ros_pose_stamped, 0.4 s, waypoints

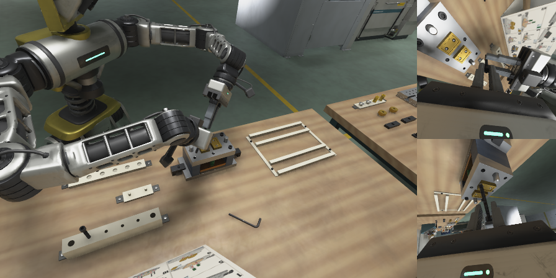R 500 -18 174, 0 69 -72, -100 0 0, 21. L 500 17 200, 0 -69 -73, 0 -73 69, 12. Base. Camera 696 -438 627, -27 66 -70, 89 45 8
right_pose: {position: {x: 0.4999, y: -0.0175, z: 0.1738}, orientation: {x: -0.657, y: 0.654, z: 0.265, w: 0.264}}
right_gripper: {position: 0.0209}
left_pose: {position: {x: 0.5002, y: 0.0174, z: 0.2000}, orientation: {x: 0.929, y: -0.001, z: 0.000, w: 0.371}}
left_gripper: {position: 0.0118}
base: {forward: 0.0000, left: 0.0000, turn_left: 0.000}

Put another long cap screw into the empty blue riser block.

right_pose: {position: {x: 0.5006, y: -0.0395, z: 0.1942}, orientation: {x: -0.657, y: 0.654, z: 0.265, w: 0.264}}
left_pose: {position: {x: 0.5004, y: 0.0172, z: 0.1999}, orientation: {x: 0.929, y: -0.001, z: 0.000, w: 0.371}}
left_gripper: {position: 0.0002}
